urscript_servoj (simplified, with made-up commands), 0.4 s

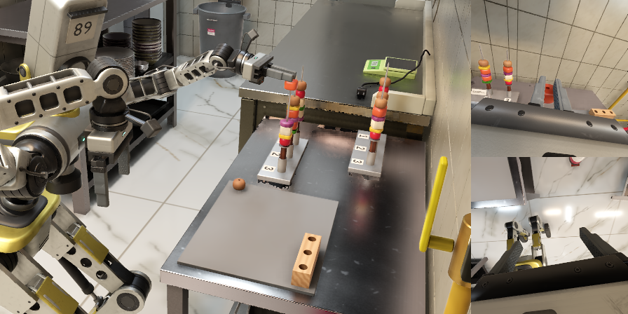R joints 7 129 27 114 -40 99 -144, 279 -292 277, 0 0 -100, 0 -100 0, 110. L joints 63 68 -35 109 -122 41 26, 578 306 315, 96 -27 -9, -28 -96 -1, 16. Torso joints 237. Base. Camera 603 -1158 812, -10 88 -46, 99 14 5
right: servoj([0.1236, 2.2531, 0.4717, 1.9958, -0.6920, 1.7320, -2.5118])
right: rq_move(0)
left: servoj([1.0945, 1.1798, -0.6119, 1.8990, -2.1323, 0.7143, 0.4621])
left: rq_move(217)
set_torso([0.237])
set_base([0.000, 0.000, 0.0000])

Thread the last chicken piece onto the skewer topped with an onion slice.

right: servoj([0.1131, 2.2614, 0.4755, 1.9899, -0.6901, 1.7286, -2.5138])
left: servoj([0.9745, 1.1976, -0.6166, 1.9093, -2.2094, 0.6187, 0.5067])
set_base([0.000, 0.000, 0.0003])
